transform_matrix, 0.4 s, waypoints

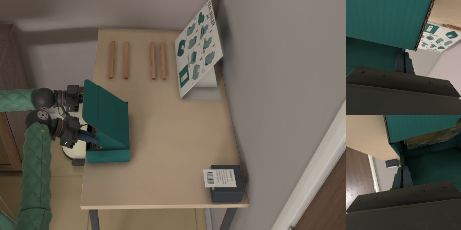R 625 64 915, 87 -4 -49, 4 100 -1, 3. L 638 291 895, 100 -5 0, 5 100 1, 2. Camera 679 -881 2097, 16 65 -74, 99 -14 8
right matrix: -0.488 0.039 0.872 0.625 0.013 0.999 -0.037 0.064 -0.873 -0.007 -0.488 0.915; gripper: 0.003
left matrix: 0.001 0.050 0.999 0.638 0.007 0.999 -0.050 0.291 -1.000 0.007 0.001 0.895; gripper: 0.002

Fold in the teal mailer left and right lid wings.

right matrix: -0.457 0.030 0.889 0.619 0.004 0.999 -0.032 0.064 -0.889 -0.011 -0.457 0.911; gripper: 0.020
left matrix: 0.026 0.050 0.998 0.636 0.009 0.999 -0.050 0.291 -1.000 0.010 0.026 0.890; gripper: 0.000
